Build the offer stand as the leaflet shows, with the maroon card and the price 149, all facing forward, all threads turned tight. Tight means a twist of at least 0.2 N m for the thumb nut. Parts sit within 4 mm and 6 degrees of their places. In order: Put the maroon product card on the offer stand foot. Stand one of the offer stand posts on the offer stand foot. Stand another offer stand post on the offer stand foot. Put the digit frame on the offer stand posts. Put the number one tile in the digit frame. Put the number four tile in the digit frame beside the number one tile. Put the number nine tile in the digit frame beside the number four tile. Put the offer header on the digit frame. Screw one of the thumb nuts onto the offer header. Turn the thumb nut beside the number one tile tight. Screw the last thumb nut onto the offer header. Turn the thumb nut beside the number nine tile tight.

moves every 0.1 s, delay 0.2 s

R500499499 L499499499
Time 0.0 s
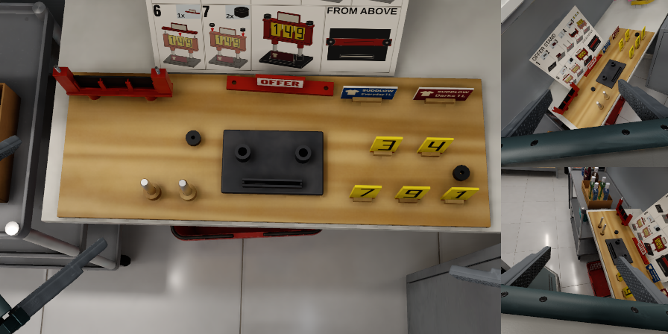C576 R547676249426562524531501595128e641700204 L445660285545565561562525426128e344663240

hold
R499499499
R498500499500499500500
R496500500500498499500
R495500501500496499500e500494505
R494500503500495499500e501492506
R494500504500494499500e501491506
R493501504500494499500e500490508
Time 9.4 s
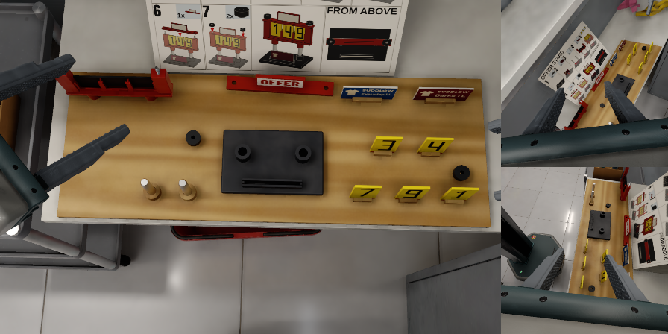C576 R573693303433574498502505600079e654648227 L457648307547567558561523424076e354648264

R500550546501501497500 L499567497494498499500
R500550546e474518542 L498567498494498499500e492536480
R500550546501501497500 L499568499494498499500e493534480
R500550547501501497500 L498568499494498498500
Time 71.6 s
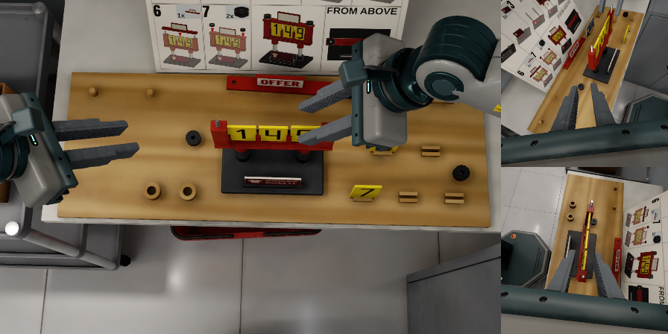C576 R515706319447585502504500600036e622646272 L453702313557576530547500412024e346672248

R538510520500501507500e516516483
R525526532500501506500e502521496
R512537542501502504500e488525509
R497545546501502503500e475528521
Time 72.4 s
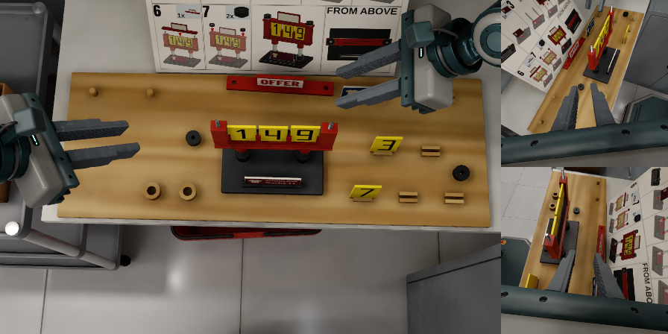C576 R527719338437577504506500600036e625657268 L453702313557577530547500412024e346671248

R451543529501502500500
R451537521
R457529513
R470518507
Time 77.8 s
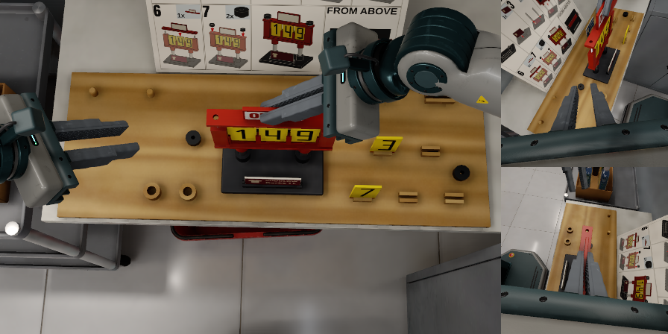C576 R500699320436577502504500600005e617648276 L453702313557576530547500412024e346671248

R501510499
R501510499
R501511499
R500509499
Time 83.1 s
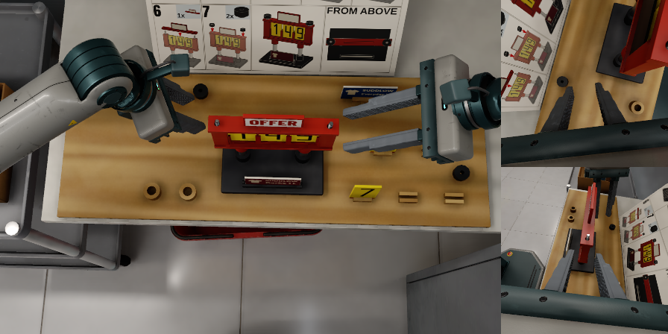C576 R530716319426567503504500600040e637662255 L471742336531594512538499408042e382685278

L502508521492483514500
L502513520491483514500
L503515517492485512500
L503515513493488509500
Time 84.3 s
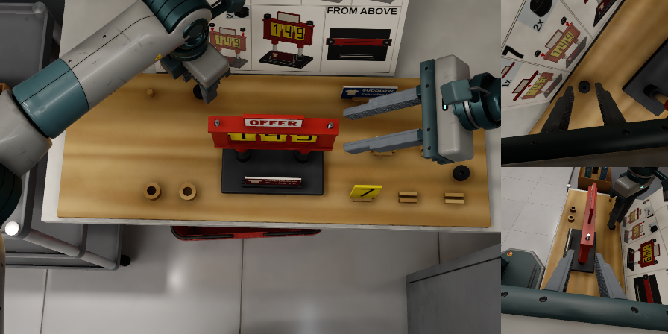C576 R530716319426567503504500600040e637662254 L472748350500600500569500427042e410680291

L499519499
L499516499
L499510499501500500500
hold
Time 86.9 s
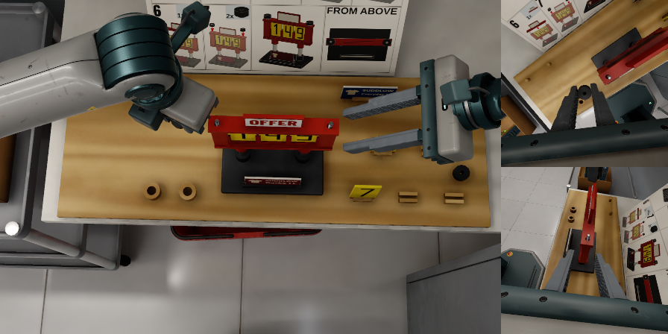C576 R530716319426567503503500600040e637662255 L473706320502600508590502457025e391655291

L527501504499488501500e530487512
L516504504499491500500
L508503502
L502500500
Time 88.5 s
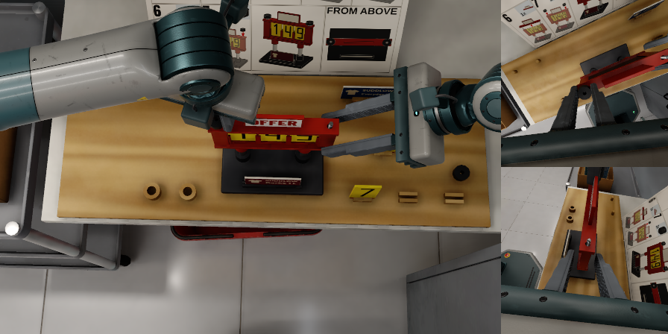C576 R521723320426567502503500600040e632666259 L483707321500600506596501471025e401650295

hold
hold
R499499498500500500460 L499501499498500500500
L499503499497500500500
R499499499 L499504499495500500500
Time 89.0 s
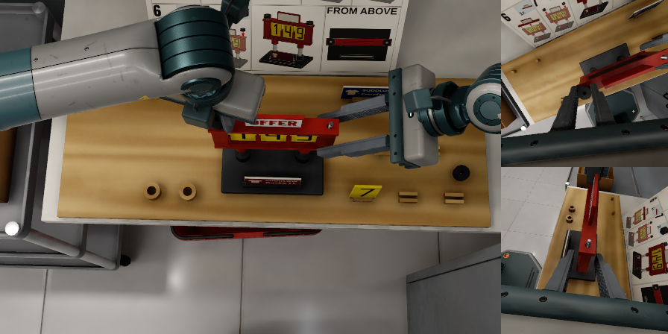C576 R521724320426567503503500600031e632666259 L483707321500600505596501471025e401650295

L499504499496504500500
L499503499497522501500
L499502499498543501500
L499501498499560500500
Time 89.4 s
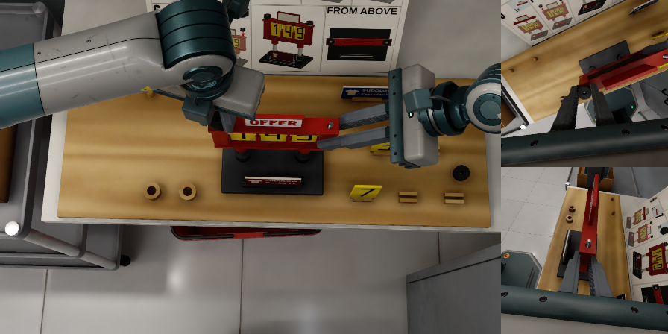C576 R521724320426567503503500600015e632666259 L483709321500600501595500469025e402651295

L499501498500568500500
L499501499500571500500
L499501499500572501500
L499501499500572501500
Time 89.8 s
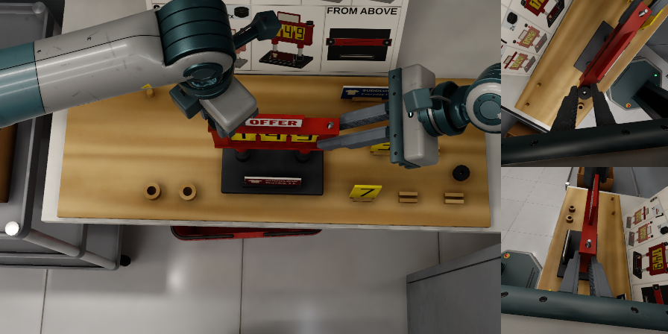C576 R521724320426567503504500600015e632666260 L483709321500600500558500419025e402651296

L499501499500572501500
L499501499500572500500
L499501499500572500500
L499501499500572500500
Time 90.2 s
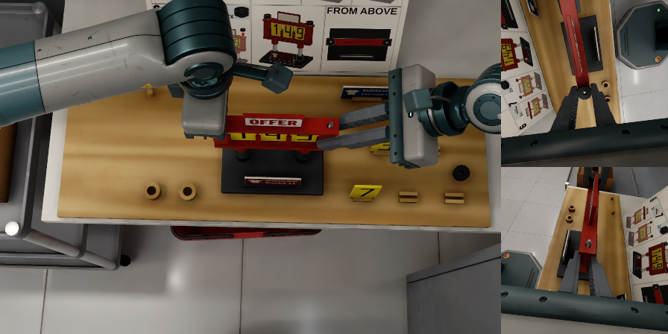C576 R521724320426567503504500600015e632666260 L483709321500600500473500404025e402650296

L499501500500572500500
L499501500501572500500
L499501500501572500500
L499501499501573500500
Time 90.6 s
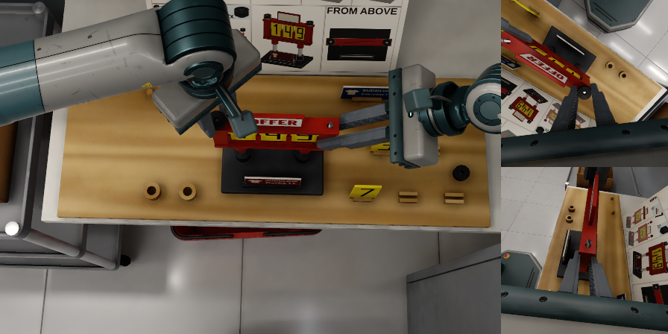C576 R521724320426567503504500600015e632666260 L483709321500600499418500443025e402650296

L499501500501573500500
L499501500501572500500
L500501500500572500500
L500500499500572500500
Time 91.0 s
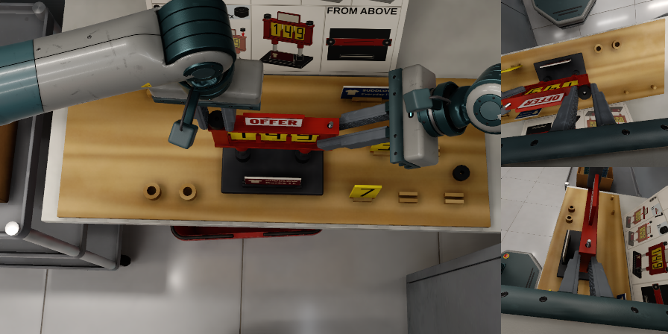C576 R521724320426567503504500600015e632666259 L483709321500600500402500519025e402649296

L500500499501569500500
L500500499501550500500
L500501499501529500500
hold
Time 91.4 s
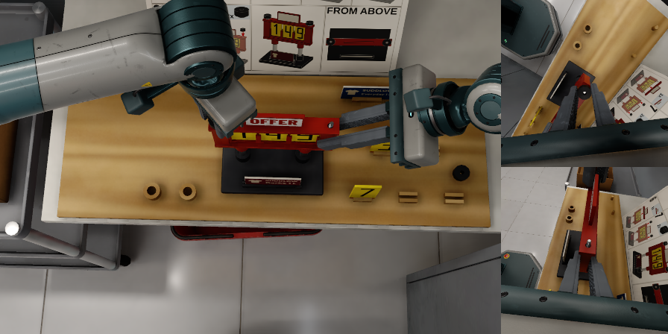C576 R521724320426567503504500600015e632666259 L483709321500600500448500586025e402649296

hold
hold
hold
L500499499500500500511
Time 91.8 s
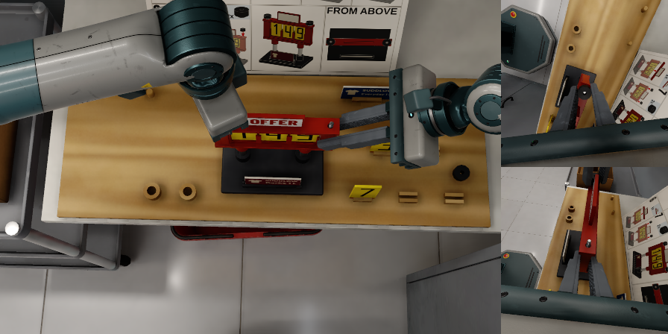C576 R521724320426567503504500600015e632666259 L483709321500600500458500591025e402649296

L500498499500496500500
L499498498500477500500
L499497498500455500500
L499498498501438500500
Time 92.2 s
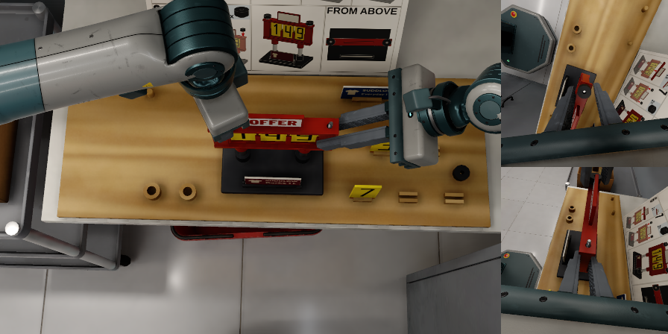C576 R521724320426567503503500600015e632666260 L483709321500600500456500590036e402649296

L499499499501430500500
L499499499500427500500
L499499499500426499500
L499499499500425499500e500500500
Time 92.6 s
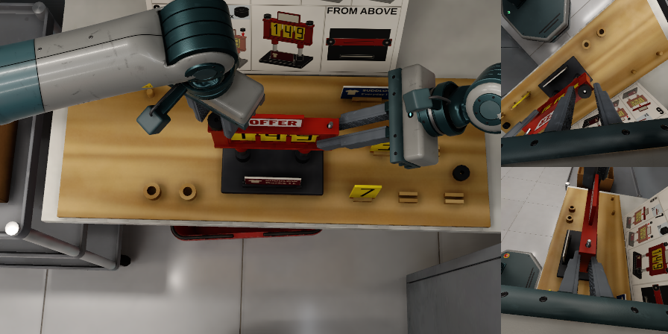C576 R521724320426567503503500600015e632666260 L483709321499600500406499534036e402649296

L499500499500425500500
L499499499500425500500
L499499498500425500500
L499499498500425500500
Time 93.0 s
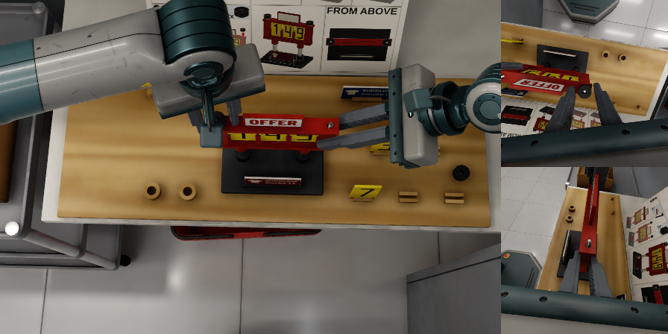C576 R521724320426567503503500600015e632666259 L483709321500600500411500454036e402649296

L499500499500425500500
L499500499501425500500
L499499499501425500500
L499499499501426500500
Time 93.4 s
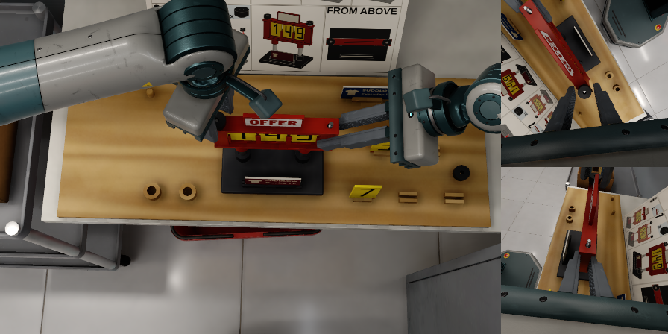C576 R521724320426567503503500600015e632666259 L483709321500600500474500403036e402650296

L499499499500426500500
L499499499500425500500
L499499499500425500500
L499499499501425500500
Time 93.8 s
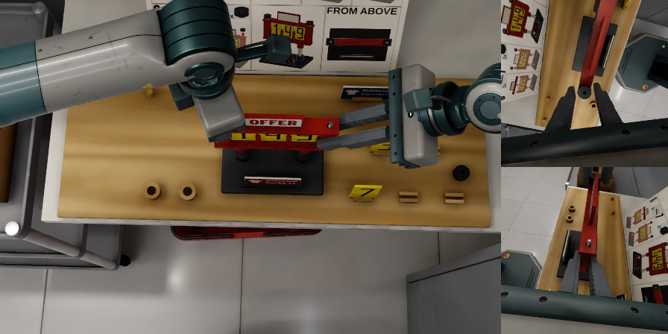C576 R521724320426567503503500600015e632666259 L483709321500600500554500416036e403651296

L499499498501425500500
L499499498501425500500
L499499498500425500500
L499499499500426500500e500500500
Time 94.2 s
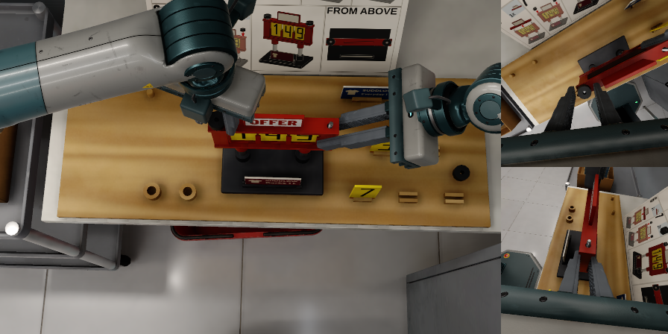C576 R521724320426567503503500600015e632666259 L483709321500600500596500473036e403652296

L499499499500426500500
L499499499500425500500
L499499499500425500500
L499499499500425500500
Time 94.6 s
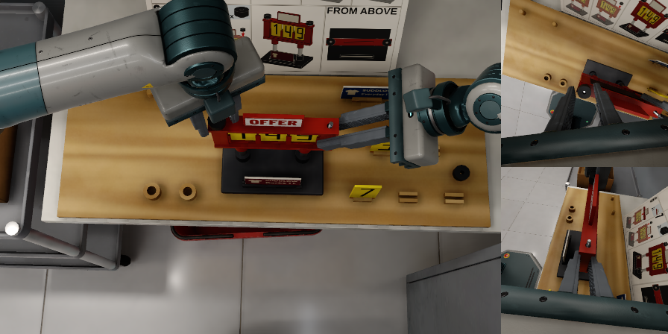C576 R521724320426567503503500600015e632666259 L483709321500600500585500552036e403652296

L499499499500429500500
L499499499501448500500
hold
L499499498500488500500
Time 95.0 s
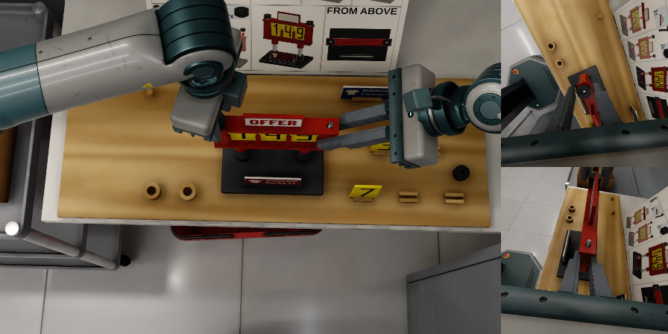C576 R521724320426567503503500600015e632666259 L483709321500600500515500599036e403654296

L499499498500496500464
hold
hold
hold
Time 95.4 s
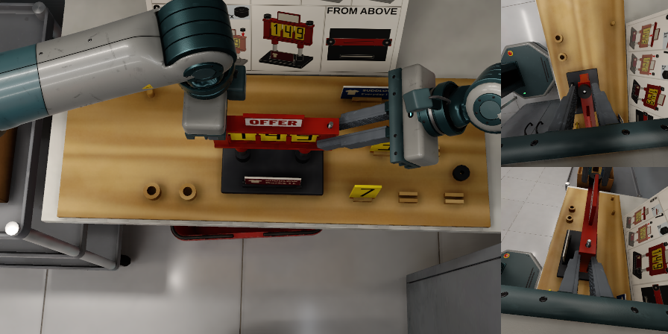C576 R521724320426567503503500600015e632666259 L483709321500600500504500600024e403654296

L500500499500504500500
L500500499500523500500
L499500499500545500500
L499500499500562500500
L499500499500570500500
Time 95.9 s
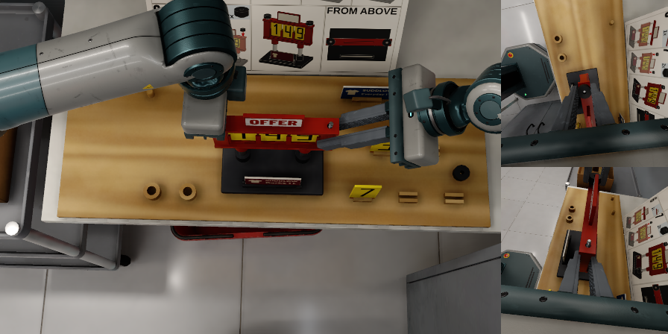C576 R521724320426567503504500600015e632666259 L483709321500600500517500599024e403653296

L499500499500573500500
L499500499500574500500
L499501499500574500500
L499501499500574500500
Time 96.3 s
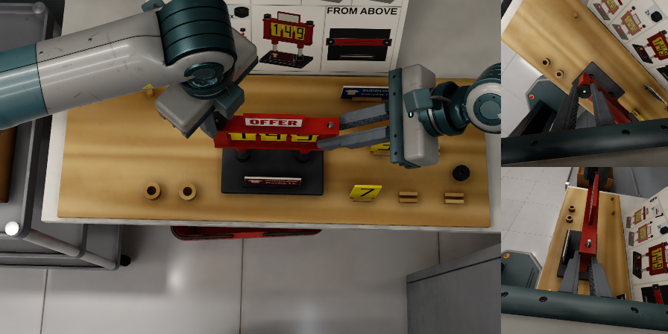C576 R521724320426567503504500600015e632666259 L483709321500600500573500568024e403653296

L499501499500574500500
L499501499500574500500
L500501498500574500500
L500501498500575500500
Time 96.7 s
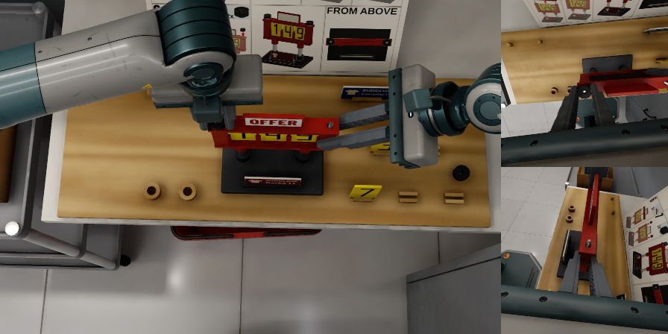C576 R521724320426567503504500600015e632666259 L483709321500600500598500482024e402652296

L500501498500575500500
L499501499500575500500
L499501499500574500500
L499500499500574500500
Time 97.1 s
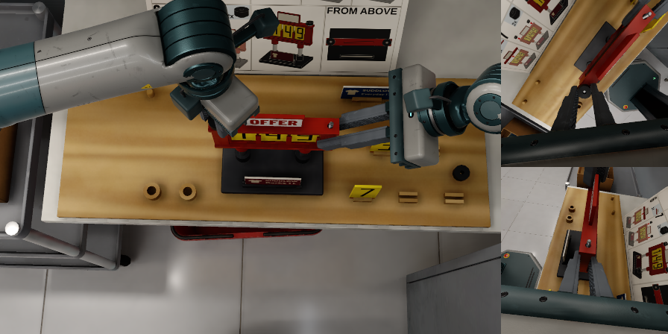C576 R521724320426567503504500600015e632666259 L483709321500600500562500422024e402651296

L499500499500574500500
L500500499500575500500
L500500499500575500500
L500500499500575500500
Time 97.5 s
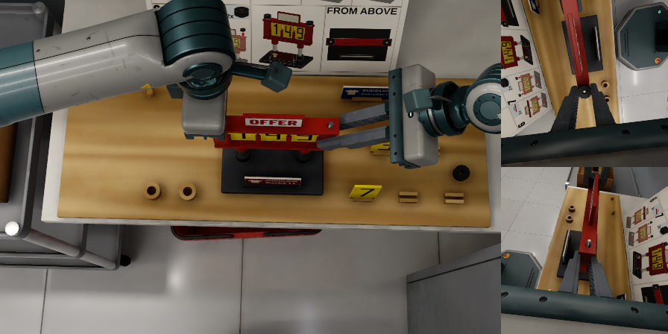C576 R521724320426567503504500600015e632666260 L483709321500600500475500403024e402650296

L500500499500574500500
L499500498500574500500
L499500498500574500500
L499500498500575500500
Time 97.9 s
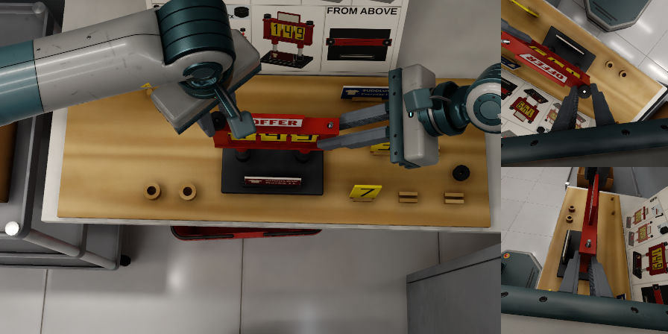C576 R521724320426567503504500600015e632666259 L483709321500600500417500444024e402650296

L499500499500575500500
L499500499500575500500
L500500499500574500500
L500500499500570500500
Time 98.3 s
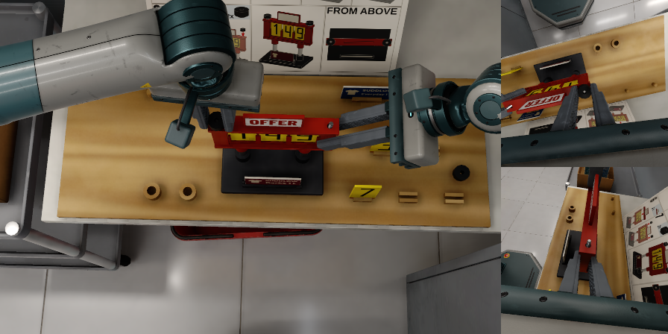C576 R521724320426567503503500600015e632666259 L483709321500600500403500523024e402649296

L500500499500551500500
L499500499500530500500e500498500
hold
hold
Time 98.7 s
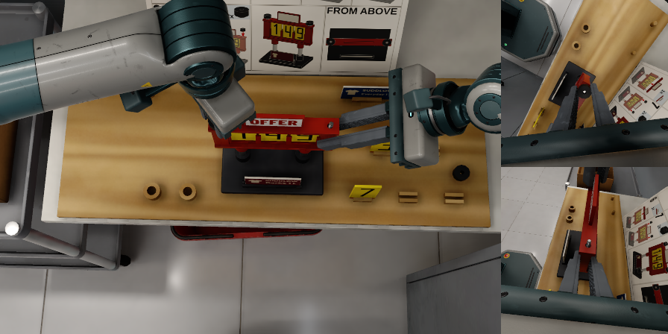C576 R521724320426567503504500600015e632666259 L483709321500600500449500586024e402649296

hold
hold
L500500499500500500512
L499499499500496500500
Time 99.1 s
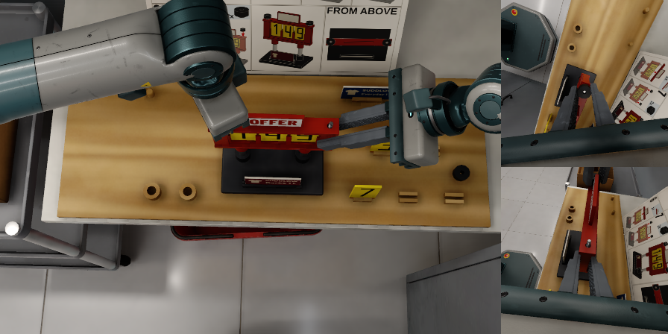C576 R521724320426567503504500600015e632666259 L483709321500600500455500590024e402648296

L499499499500477500500
L499498498501456500500
L499498498501439500500
L499499498500432500500
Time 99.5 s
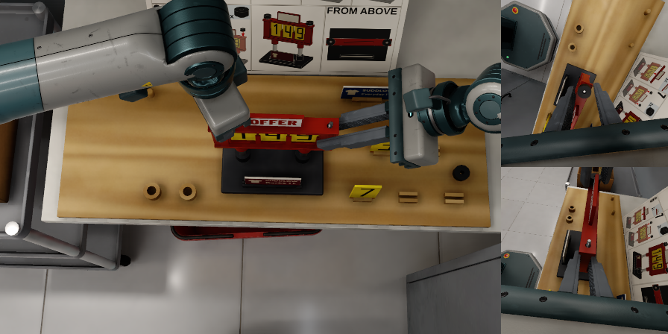C576 R521724320426567503503500600015e632666260 L483709321500600500445500583036e402648296

L499499499500429500500
L499499499500428500500
L499499499500428500500
L499499499500428500500
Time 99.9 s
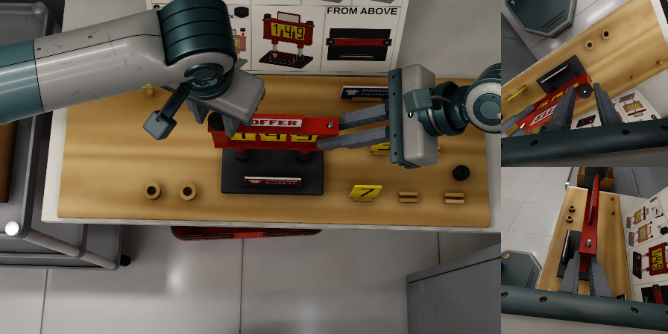C576 R521724320426567503503500600015e632666259 L483709321500600500406500534036e402649296

L499499499500428500500e500501500
L499499499501428500500
L499499499501427500500
L499499499501427500500
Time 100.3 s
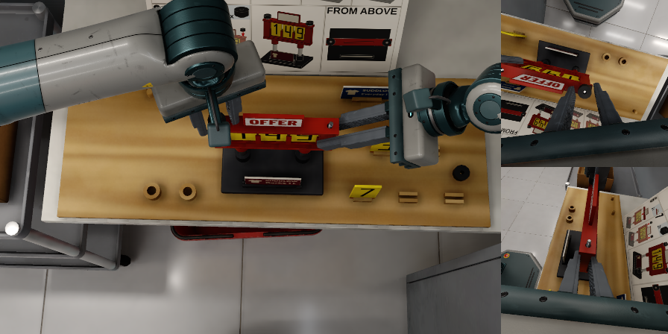C576 R521724320426567503503500600015e632666259 L483709321500600500410499456036e402650296

L499499499500428499500
L499499499500428499500
L499499499500428500500
L499499499500428500500
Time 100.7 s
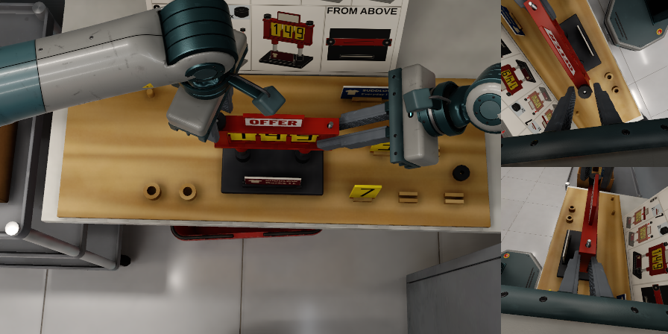C576 R521724320426567503503500600015e632666259 L483709321499600500470500405036e402650296

L500499498500428500500
L499499498501427500500
L499500498501427500500e500501500
L499500499500428500500
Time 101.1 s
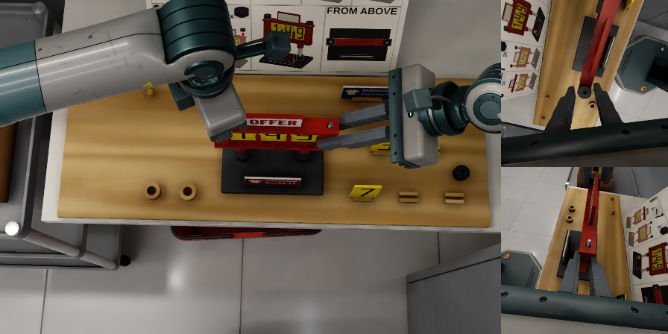C576 R521724320426567503503500600015e632666259 L483709321500600500556500417036e403651296

L499499499500428500500
L499499499500428500500
L499499499500428500500
L499499498500428500500
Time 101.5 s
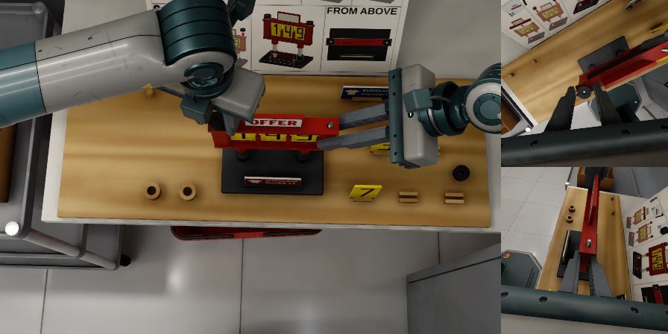C576 R521724320426567503504500600015e632666259 L483709321500600500598500483036e403651296

L499499498500427500500
L499499499500427500500
L499499499500428500500
L499499499500432500500
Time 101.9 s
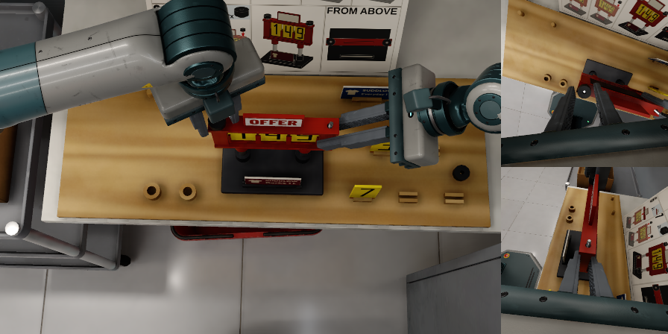C576 R521724320426567503503500600015e632666259 L483709321500600500586500550036e403652296

L499499499500450500500
hold
L499499499500488500500
L499499499500496500464
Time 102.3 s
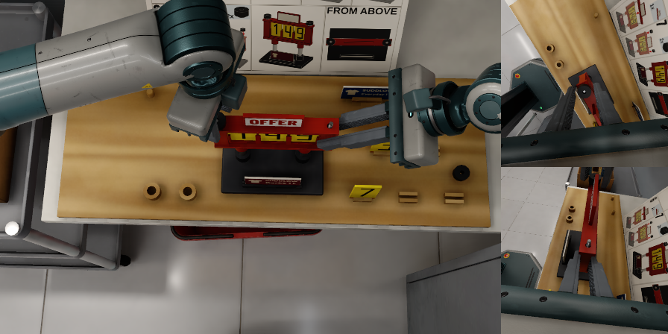C576 R521724320426567503503500600015e632666259 L483709321500600500526500597036e403654295

hold
hold
hold
L499500499501504500500
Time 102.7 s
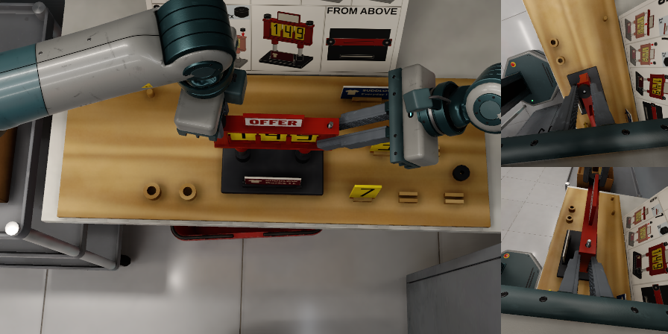C576 R521724320426567503504500600015e632666259 L483709321500600500520500598023e403654295

L499500499501522500500
L499500498500543500500
L499500499500560500500
L499500499500568500500
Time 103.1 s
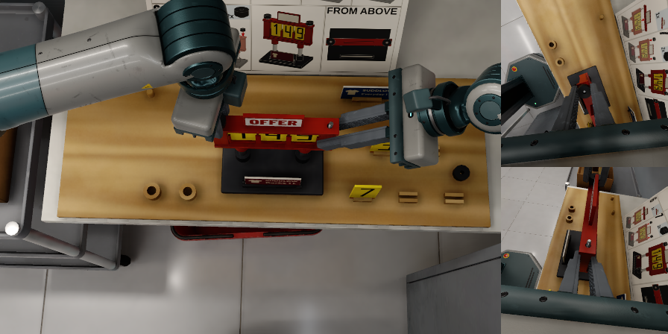C576 R521724320426567503504500600015e632666259 L483709321500600500538500592023e403654295

L499500499500571500500
L499501499501572500500
L499501499501572500500
L499501499500572500500
